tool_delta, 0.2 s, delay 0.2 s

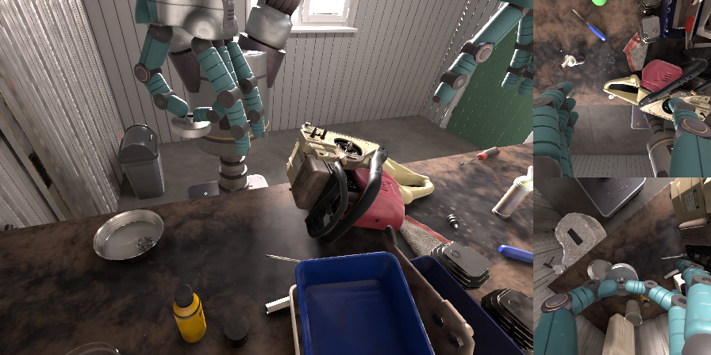R -135 223 466, -8 100 -1, 94 7 -33, 13, tips 0 -23 209, 37 125 232, 0 18 211, -37 124 232. L 476 168 549, 0 100 0, -96 0 -30, 202, tips 0 120 232, 37 -117 235, 0 -117 235, -37 -117 235. Camera 533, 3 61 79, 100 -4 0

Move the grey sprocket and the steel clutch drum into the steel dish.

R444427542497502499487t500508495i500500500m500487493r500500500 L500500500t500500500i500500500m500500500r500500500
